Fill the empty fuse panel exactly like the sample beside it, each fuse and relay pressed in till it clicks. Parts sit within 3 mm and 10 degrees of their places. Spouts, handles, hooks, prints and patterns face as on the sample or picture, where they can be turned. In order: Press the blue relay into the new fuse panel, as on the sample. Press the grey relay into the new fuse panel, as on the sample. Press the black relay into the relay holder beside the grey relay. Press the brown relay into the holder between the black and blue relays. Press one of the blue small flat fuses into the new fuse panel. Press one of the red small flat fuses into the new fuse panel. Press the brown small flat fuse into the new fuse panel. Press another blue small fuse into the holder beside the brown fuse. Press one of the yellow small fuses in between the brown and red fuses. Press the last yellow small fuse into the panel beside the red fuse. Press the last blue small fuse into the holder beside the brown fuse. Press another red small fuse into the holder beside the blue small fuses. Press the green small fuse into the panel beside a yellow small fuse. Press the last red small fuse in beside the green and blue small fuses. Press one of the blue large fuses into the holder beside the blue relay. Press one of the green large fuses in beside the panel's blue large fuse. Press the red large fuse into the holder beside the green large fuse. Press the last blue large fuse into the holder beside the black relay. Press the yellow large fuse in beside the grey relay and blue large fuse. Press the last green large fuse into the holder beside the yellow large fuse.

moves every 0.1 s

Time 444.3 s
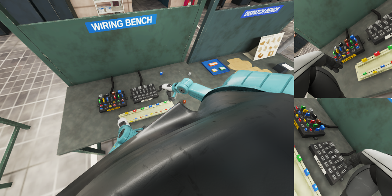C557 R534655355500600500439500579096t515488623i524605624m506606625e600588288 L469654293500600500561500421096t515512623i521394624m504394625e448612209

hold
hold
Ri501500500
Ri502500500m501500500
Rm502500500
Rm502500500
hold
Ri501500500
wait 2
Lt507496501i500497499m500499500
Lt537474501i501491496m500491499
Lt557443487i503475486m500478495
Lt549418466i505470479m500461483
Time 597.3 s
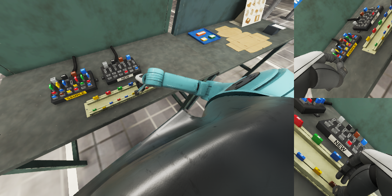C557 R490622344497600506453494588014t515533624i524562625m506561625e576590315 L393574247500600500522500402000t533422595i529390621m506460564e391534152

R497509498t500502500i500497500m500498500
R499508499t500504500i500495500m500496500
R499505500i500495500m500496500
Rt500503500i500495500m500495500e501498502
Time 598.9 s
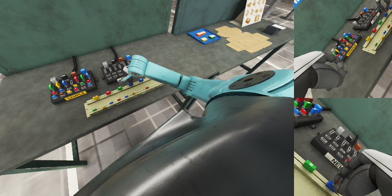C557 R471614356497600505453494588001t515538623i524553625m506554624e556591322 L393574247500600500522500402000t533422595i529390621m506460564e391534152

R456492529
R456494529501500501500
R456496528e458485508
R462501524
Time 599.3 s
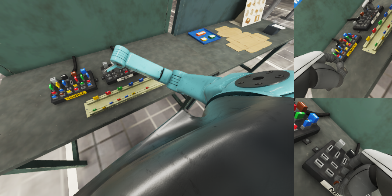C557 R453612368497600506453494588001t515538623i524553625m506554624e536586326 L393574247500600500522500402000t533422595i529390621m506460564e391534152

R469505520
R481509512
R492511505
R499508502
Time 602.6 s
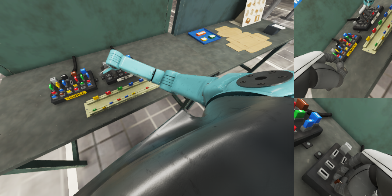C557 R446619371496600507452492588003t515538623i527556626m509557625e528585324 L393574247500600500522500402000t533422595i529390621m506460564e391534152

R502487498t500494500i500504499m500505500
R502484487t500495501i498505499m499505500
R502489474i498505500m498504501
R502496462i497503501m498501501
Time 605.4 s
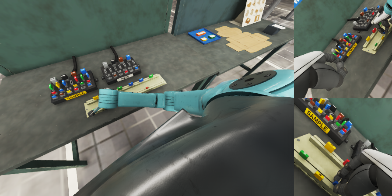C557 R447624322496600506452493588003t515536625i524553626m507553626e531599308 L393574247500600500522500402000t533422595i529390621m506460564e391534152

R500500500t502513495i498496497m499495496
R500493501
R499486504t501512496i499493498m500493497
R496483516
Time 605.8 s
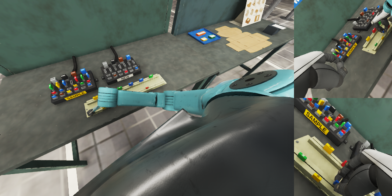C557 R447621322496600506452493587001t515538624i523554625m506553625e530599309 L393574247500600500522500402000t533422595i529390621m506460564e391534152

R493483529
R491485539
R490487545e493482519
R490489548e493481519
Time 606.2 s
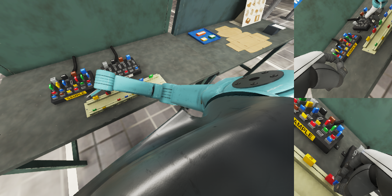C557 R444615338497600505452494587001t515538624i524553626m507553625e526593316 L393574247500600500522500402000t533422595i529390621m506460564e391534152

R490491548e492482516
R489494548501501501500e491483514
R489497546
R491501540501500500500
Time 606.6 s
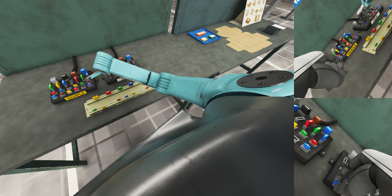C557 R439612356497600506453493588001t515538624i524553626m507553625e522585322 L393574247500600500522500402000t533422595i529390621m506460564e391534152

R493505531
R496508518
R499511507
R500508502
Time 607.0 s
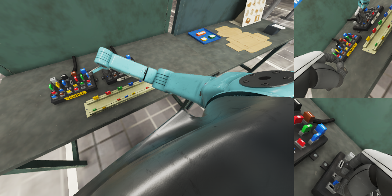C557 R437615367497600506452493588001t515538624i524553626m507553625e520582323 L393574247500600500522500402000t533422595i529390621m506460564e391534152

R500503500
hold
hold
hold
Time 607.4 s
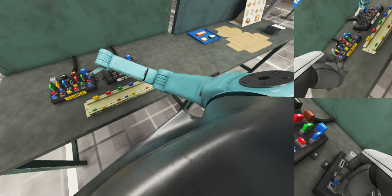C557 R437616367497600506452493588001t515538624i524553626m507553625e520582323 L393574247500600500522500402000t533422595i529390621m506460564e391534152

R500501501501501500500
R500502501
R499503500
R500505499
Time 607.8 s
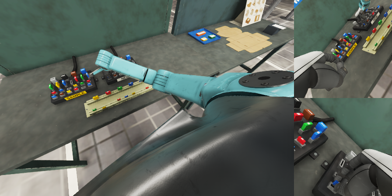C557 R437617368497600507453492588001t515538624i524553626m507553625e520582322 L393574247500600500522500402000t533422595i529390621m506460564e391534152

R501505499
R501504500
hold
hold
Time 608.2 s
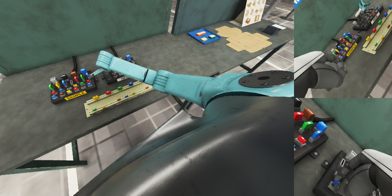C557 R437617368496600508453492588001t515538624i524553626m507553625e520583322 L393574247500600500522500402000t533422595i529390621m506460564e391534152

R501507499t501515495i498493497m499492496
R501511499t502525489i497488494m498487493
R502514499t503531485i496485493m498485491
R503516499t504531485m498484491
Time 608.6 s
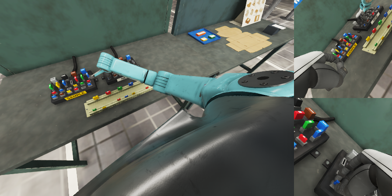C557 R436619368495600508453491588000t514539623i522553625m505553625e520584322 L393574247500600500522500402000t533422595i529390621m506460564e391534152

R503514500
Ri498484493
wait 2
R503509500t503516494i500492497m501492496
R503504500t500501500i501500500m500499500
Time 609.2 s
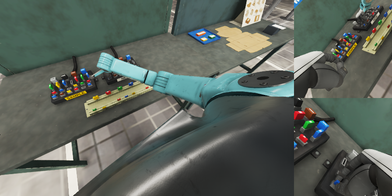C557 R437619368496600508453491588000t514539624i522554625m505553625e520584322 L393574247500600500522500402000t533422595i529390621m506460564e391534152

R503502500t500499500i500501500m499501500
R503500500t499498500i499501500m499501500
R503493500t500498499i499501499m500501499
R502487497t500497500i499502499m500501499
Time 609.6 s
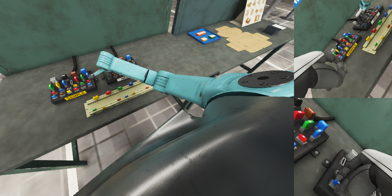C557 R438617367497600507453492588005t514536623i521557626m504556625e520583322 L393574247500600500522500402000t533422595i529390621m506460564e391534152

R501485485t500496500i500505499m500505499
R502490471t501497501i501505500m501506500
R503496459t501498501i502503501e505510493
R503500451m502502501
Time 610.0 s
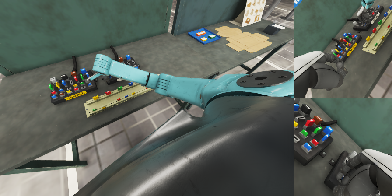C557 R438614353496600508453492588014t514533624i523562626m505561625e522586320 L393574247500600500522500402000t533422595i529390621m506460564e391534152

R503503448499500500500t501499500
R503505447
R503506448i501500500
R503507449499499499500
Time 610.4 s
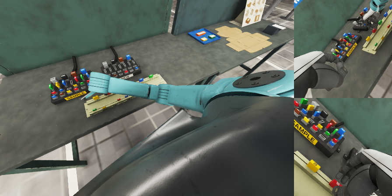C557 R440616331496600507453492588015t515532624i524561626m507562626e523593313 L393574247500600500522500402000t533422595i529390621m506460564e391534152

R503509454
R502510460e498509486
R502509472
R501507483
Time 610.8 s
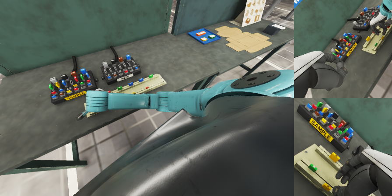C557 R441619317497600507452493588015t515532624i524561626m507562626e522597307 L393574247500600500522500402000t533422595i529390621m506460564e391534152

R501505492
hold
hold
hold
R496503499
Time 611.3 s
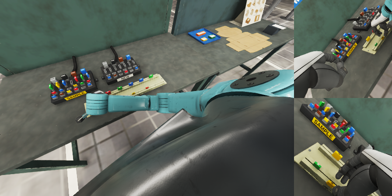C557 R441620314497600506452493588015t515532624i524561626m507562626e522598306 L393574247500600500522500402000t533422595i529390621m506460564e391534152

R494506498
R494507498
R496508499t500502501i500496500m500497500
R498508499t500504501i500493500m500495500
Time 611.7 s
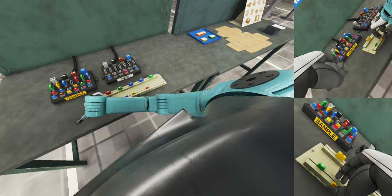C557 R439623314497600506452493588014t515532624i524561626m507561626e521598304 L393574247500600500522500402000t533422595i529390621m506460564e391534152

R500505500t500505500m500494500
R500502500t500507499i500493499m500494499
Rt500506499i500494499m500494499
Rt500502499i499498499m500499499
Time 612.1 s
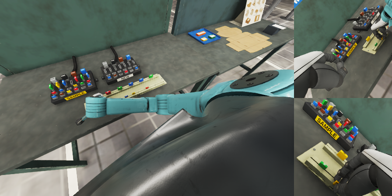C557 R439624314497600506452493588003t515537625i525553626m507554625e521599304 L393574247500600500522500402000t533422595i529390621m506460564e391534152

Rt501507498i499497499m499498499
Rt501512496i498495498m499497498
R500499500t502514495i498494497m499495497
R501493502
